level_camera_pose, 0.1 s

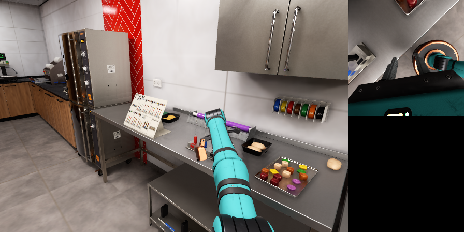R 263 487 841, 34 94 8, 23 0 -97, 46. Base. Camera 602, 0 31 95, 100 -1 0
R566622460534594508523500403046 B500500500

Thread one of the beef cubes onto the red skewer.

B508459500
